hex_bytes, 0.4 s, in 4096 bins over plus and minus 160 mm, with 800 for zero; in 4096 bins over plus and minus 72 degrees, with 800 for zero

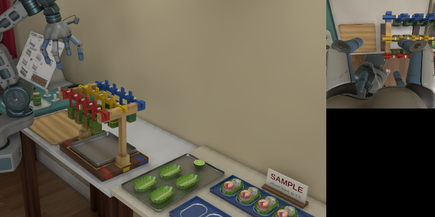R -395 474 1609, 16 98 10, -5 11 -99, 122, tips 0 -71 158, 70 0 159, 0 70 158, -70 0 159. Base. Camera 879, 1 39 92, 100 -3 0

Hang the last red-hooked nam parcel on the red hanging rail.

7C779E7BE81980E7F500080077B7FA8538007F68008567F77AD8007F6800800800
